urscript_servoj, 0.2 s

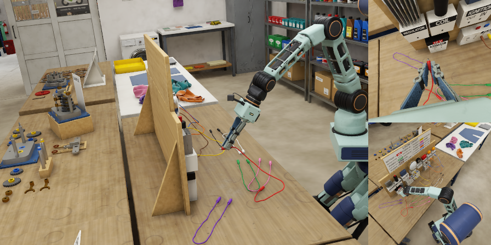R joints -34 19 4 103 -21 26 31, 544 344 231, 52 22 -82, 39 -92 0, 10. Torso joints 293. Base. Camera 365 1752 855, 22 -91 -34, -97 -20 -10
servoj([-0.6007, 0.3275, 0.0621, 1.8034, -0.3750, 0.4487, 0.5451])
rq_move(236)
set_torso([0.293])
set_base([0.000, 0.000, 0.0000])

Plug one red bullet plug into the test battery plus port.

servoj([-0.5620, 0.4007, 0.0386, 1.8427, -0.3903, 0.3244, 0.5271])
rq_move(255)
